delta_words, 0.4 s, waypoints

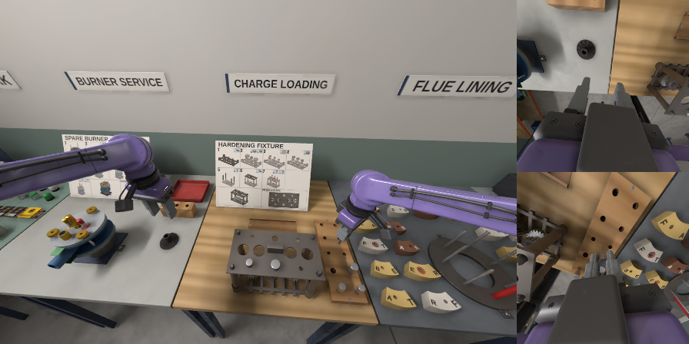R 273 501 302, 0 100 0, 83 0 56, 16. L -284 416 325, 0 100 0, 98 0 -19, 47. Base. Camera 1483, 0 63 78, 100 0 0

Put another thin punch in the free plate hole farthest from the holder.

R left 147 up 73 away 22 tipaway 0 close 16 L left 1 away 1 tipaway 0 B500500500
